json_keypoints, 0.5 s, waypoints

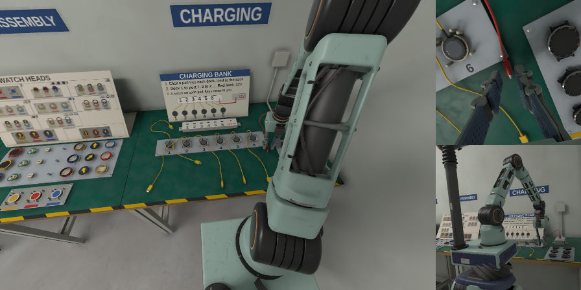R 428 -167 42, 1 0 -100, -19 -98 0, 24. Base. Camera -6 127 650, 60 -7 -79, -11 -99 0
{"arm": {"points": [427.7, -166.9, 162.4, 432.5, -145.6, 42.3, 424.2, -188.9, 42.4]}, "base": [0.0, 0.0, 0.000]}

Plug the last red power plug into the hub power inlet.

{"arm": {"points": [426.0, -167.0, 142.0, 430.9, -145.7, 21.9, 422.6, -189.1, 22.0]}, "base": [-0.1, 0.1, 0.000]}
